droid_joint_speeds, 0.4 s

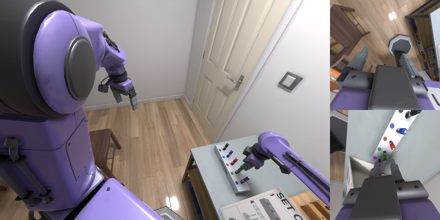R joints 69 45 105 95 -69 -111 6, 527 -199 168, 0 0 -100, 98 -20 0, 32. L joints 170 -14 -38 113 42 -81 -21, 381 411 423, 0 0 -100, 0 -100 0, 94. Torso joints 796. Base. Camera 121 42 758, 63 37 -68, 51 -86 0

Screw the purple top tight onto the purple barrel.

[0.23, -0.29, 0.06, -0.20, 0.28, -0.33, -0.36, 0.66, 0.01, 0.00, 0.00, 0.00, 0.00, -0.01, 0.00, 0.00, -0.002, 0.000, 0.000, 0.000]
